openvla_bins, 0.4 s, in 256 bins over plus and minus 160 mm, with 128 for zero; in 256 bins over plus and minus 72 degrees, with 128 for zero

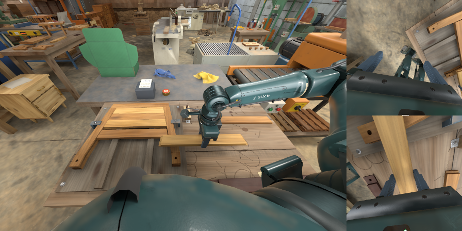R 122 98 481, 1 70 71, -1 -71 70, 47. L -405 148 180, 0 69 72, 68 -53 51, 110. Base. Head -17 46. Camera 502, 0 -69 -72

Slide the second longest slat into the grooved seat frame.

54 144 113 128 128 127 83 128 128 128 128 128 128 255 128 128 128 128 128
